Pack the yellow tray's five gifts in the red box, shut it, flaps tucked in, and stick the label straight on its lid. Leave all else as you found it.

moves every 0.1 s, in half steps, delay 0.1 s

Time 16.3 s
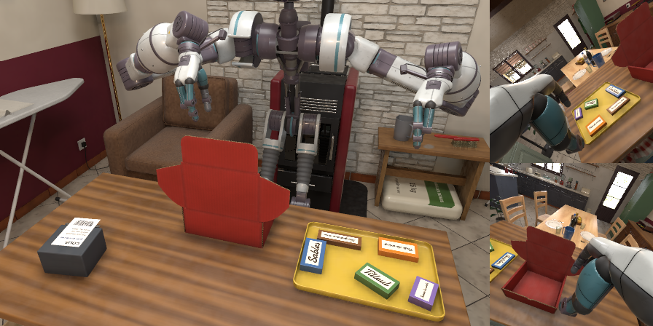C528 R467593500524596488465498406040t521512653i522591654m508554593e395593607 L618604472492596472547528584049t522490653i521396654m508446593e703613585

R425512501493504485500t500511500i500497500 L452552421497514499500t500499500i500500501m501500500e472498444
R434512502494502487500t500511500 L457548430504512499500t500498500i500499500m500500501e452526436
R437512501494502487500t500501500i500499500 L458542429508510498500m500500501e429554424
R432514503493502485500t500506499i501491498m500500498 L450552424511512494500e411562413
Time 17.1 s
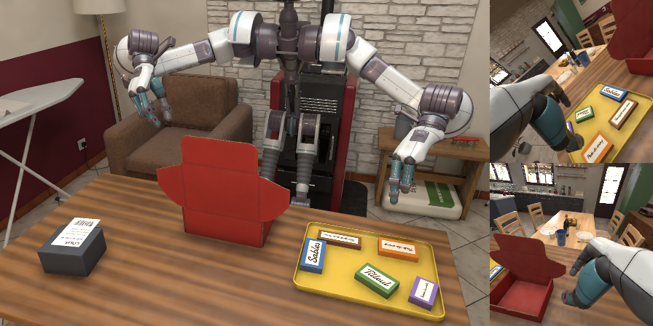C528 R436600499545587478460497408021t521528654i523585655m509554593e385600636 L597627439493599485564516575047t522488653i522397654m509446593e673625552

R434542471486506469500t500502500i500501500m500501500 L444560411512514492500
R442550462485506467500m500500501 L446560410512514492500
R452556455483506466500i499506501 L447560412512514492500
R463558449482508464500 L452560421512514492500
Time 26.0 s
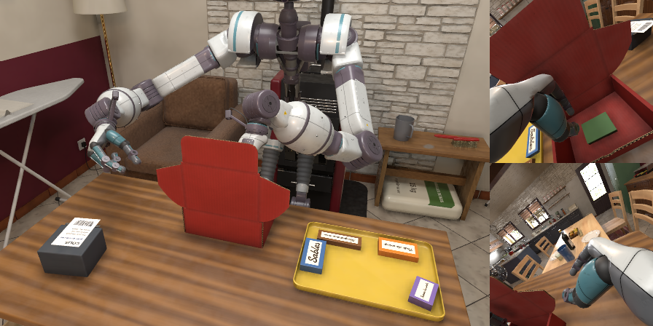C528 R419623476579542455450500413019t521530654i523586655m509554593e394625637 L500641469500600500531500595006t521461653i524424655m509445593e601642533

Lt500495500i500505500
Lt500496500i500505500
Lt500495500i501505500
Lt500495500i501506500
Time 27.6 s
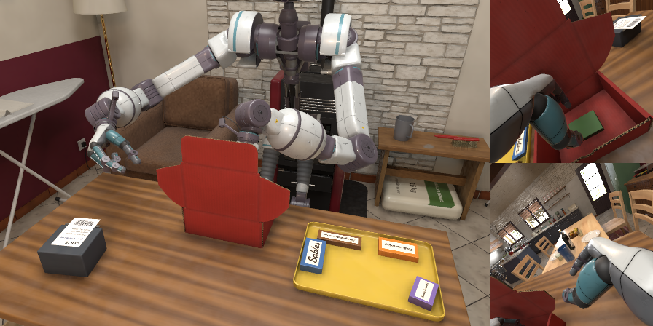C528 R419623476579542455450500413019t521530654i523586655m509554593e394625637 L494651473500600500533499594043t521485654i521398655m509445593e599647537

L498530501
L500530500
L500530500
L500528500
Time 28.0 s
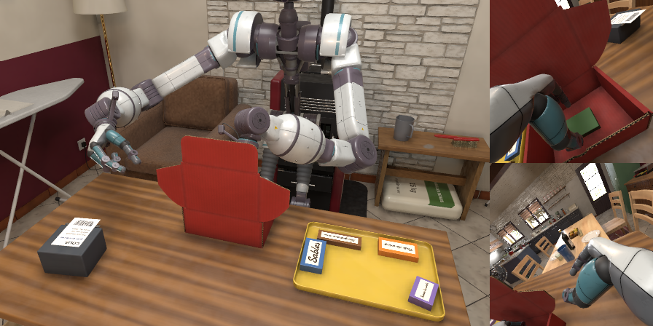C528 R419623476579542455450500413019t521530654i523586655m509554593e394625637 L493656473500600501533499594045t522487654i521397655m509445593e599649538

L502530499
L502530499
L500532500e511508507
L500530500
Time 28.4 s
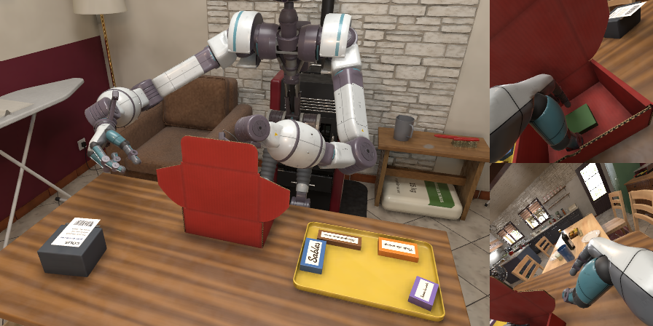C528 R419623476579542455450500413019t521530654i523586655m509554593e394625637 L494663473500600501533499594045t522487654i521397655m509445593e601652541

L500524500
L501514502
hold
L500500500
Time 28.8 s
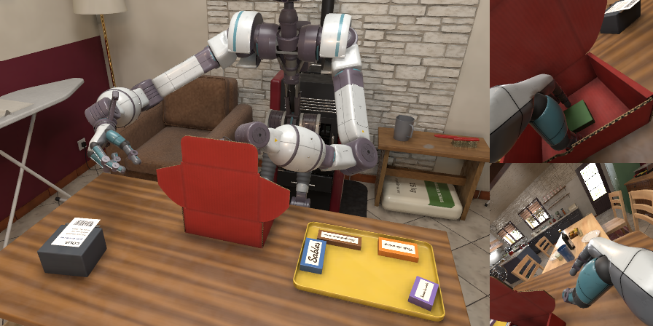C528 R419623476579542455450500413019t521530654i523586655m509554593e394625637 L494667473500600500533499594045t522487654i521397655m509445593e601652542

hold
Lt500498500i500501500
Lt500494500i500504500
hold
Lt500495500i500505500
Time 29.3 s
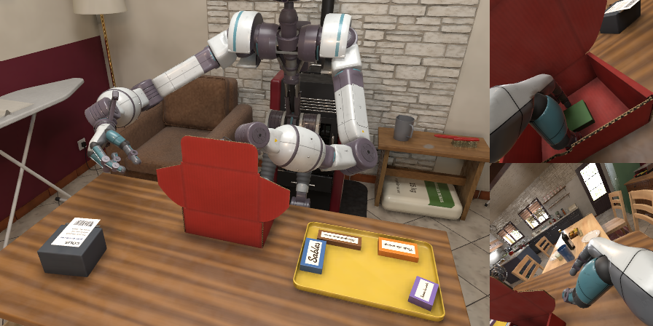C528 R419623476579542455450500413019t521530654i523586655m509554593e394625637 L494667473500600500533500594040t522483654i521400655m509445593e601652541

Lt500496500i500505500
Li501505500
Lt500497500i501506500
Lt500496500i501506500
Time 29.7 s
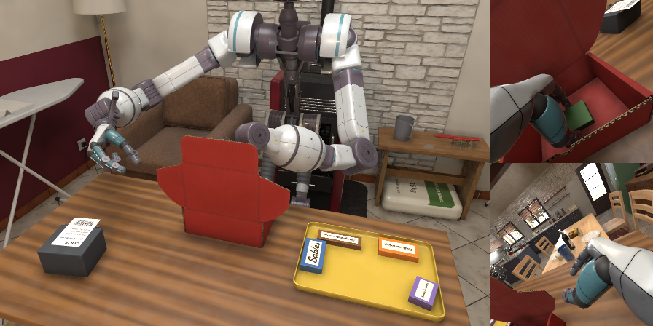C528 R419623476579542455450500413019t521530654i523586655m509554593e394625637 L494667473500600500533500594033t521479654i522406655m509445593e601652541

Lt500497499i500503499
Lt501491499i501508499m500500497
Lt501486498i501513498m500501496
L500494500t501486498m500500496
L500484500t501485498i502515498m500500496
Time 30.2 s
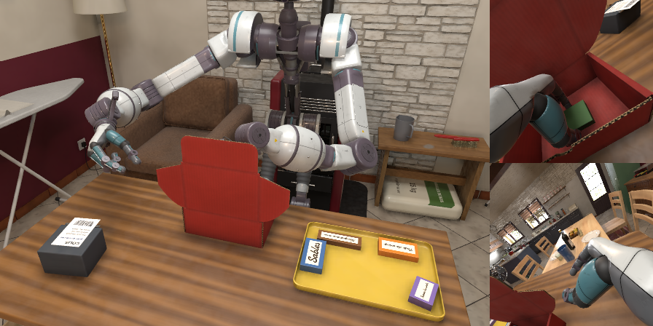C528 R419623476579542455450500413019t521530654i523586655m509554593e394625637 L494667473500600500533499594030t522477653i522408655m509446589e601652541

L507476496m500500496
L515474493498498501500m500500496
L525480488m500500496
L533490485500496500500
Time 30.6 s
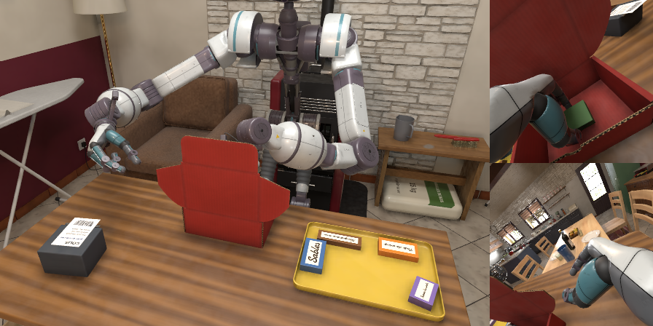C528 R419623476579542455450500413019t521530654i523586655m509554593e394625637 L496662472500600499532501595030t522477653i522408655m509445584e603651540

L535502485m500500496
L530510488500496500500
L520516491500498500500
L509520495m500499498
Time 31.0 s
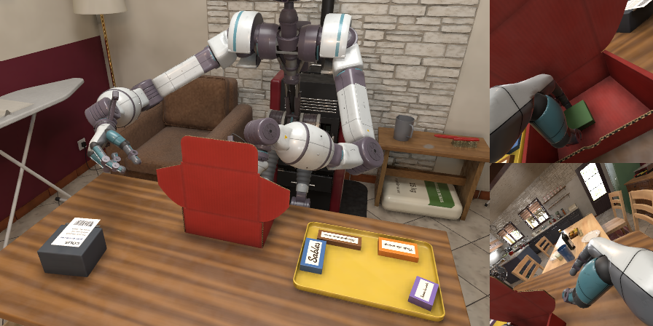C528 R419623476579542455450500413019t521530654i523586655m509554593e394625637 L502663469500600500530500595030t522477653i522408655m509445580e607652541

L502520499
L500518500
L500510500
hold
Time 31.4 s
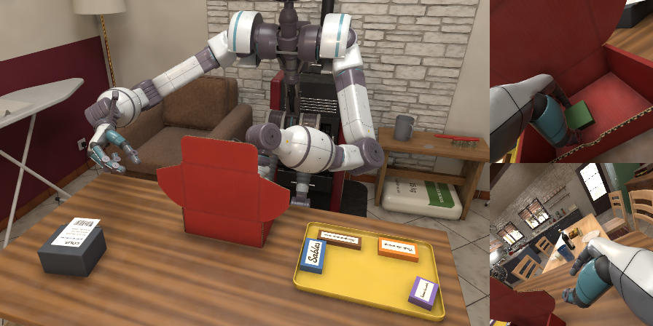C528 R419623476579542455450500413019t521530654i523586655m509554593e394625637 L502667469500600500530500595031t522477653i522408655m509444579e607653542

hold
L500498500t501487498i501512498
Lt500495499i500505499
L500496500t500501500i500499500
L500494500
L500476500
